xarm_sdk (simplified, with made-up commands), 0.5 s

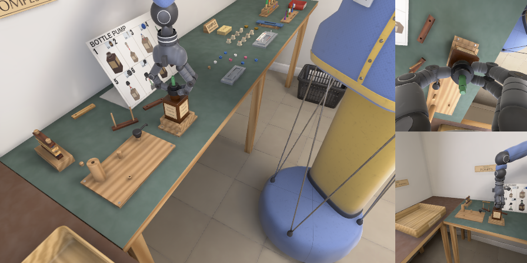R 647 -266 152, -1 -1 -100, -78 62 0, 37, tips 0 -30 158, 15 29 160, -15 30 160. Base. Camera 829 449 651, -25 -68 -69, -93 38 -3
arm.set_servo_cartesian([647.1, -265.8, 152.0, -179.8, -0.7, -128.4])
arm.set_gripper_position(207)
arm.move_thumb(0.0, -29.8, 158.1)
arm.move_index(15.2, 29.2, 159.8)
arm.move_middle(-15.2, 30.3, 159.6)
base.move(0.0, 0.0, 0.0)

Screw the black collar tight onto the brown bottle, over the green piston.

arm.set_servo_cartesian([645.6, -266.0, 150.3, -179.3, -0.5, -183.7])
arm.set_gripper_position(123)
arm.move_thumb(0.0, -19.3, 153.5)
arm.move_index(15.2, 20.2, 157.0)
arm.move_middle(-15.2, 21.4, 156.2)
